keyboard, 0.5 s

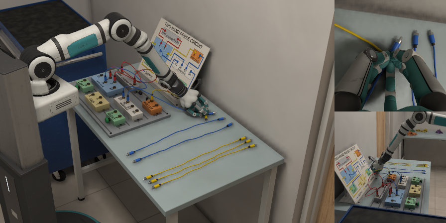R 187 1330 1999, 70 71 -2, -26 22 -94, 3, tips 0 -10 145, 8 -3 145, 6 8 145, -4 7 144, -8 -4 145. Base. Camera 1346, 0 55 83, 100 0 0

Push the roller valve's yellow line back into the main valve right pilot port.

> r47 x3 thumb 0 -8 6 index 11 -4 9 middle 7 10 9 ring -7 10 9 little -11 -3 9
